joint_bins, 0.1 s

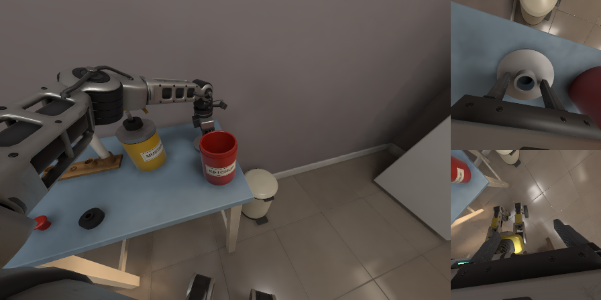R joints 141 59 -84 122 -38 114 -108, 231 -219 375, 0 0 -100, 6 -100 0, 110. L joints 92 21 -114 52 -74 73 150, 587 197 31, 0 0 -100, -85 -52 0, 62. Torso joints 387. Base. Camera 120 17 444, 70 15 -70, 21 -98 0

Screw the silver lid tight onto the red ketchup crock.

128 128 128 128 128 128 128 255 128 128 128 128 128 128 128 64 128 128 128 128
